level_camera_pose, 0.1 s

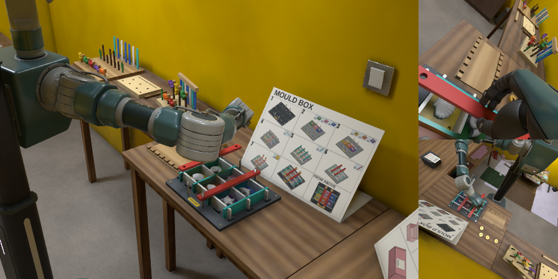R 20 729 1170, 0 100 3, -59 -3 81, 17, tips 15 30 125, 24 61 125, 6 62 125, -10 42 56, -22 42 51. Base. Camera 833, 1 50 87, 100 -2 0
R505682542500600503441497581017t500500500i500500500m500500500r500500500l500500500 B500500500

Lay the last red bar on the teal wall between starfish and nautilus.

R508684534499600502440497580003t502516495i499491497m500494498l501500500
